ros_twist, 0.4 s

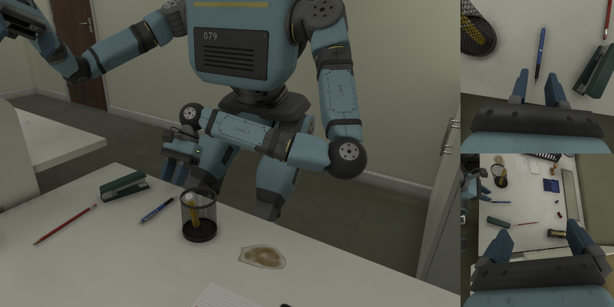R 670 -175 406, 26 73 -64, 90 5 43, 94. L 510 79 68, 58 3 -81, 5 -100 0, 32. Camera 1038 608 486, -75 -50 -43, -55 83 0

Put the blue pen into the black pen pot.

right_twist: {linear: {x: 0.000, y: 0.000, z: 0.000}, angular: {x: 0.00, y: 0.00, z: 0.00}}
right_gripper: {position: 0.094}
left_twist: {linear: {x: 0.012, y: -0.007, z: -0.054}, angular: {x: 0.00, y: 0.00, z: 0.00}}
left_gripper: {position: 0.032}
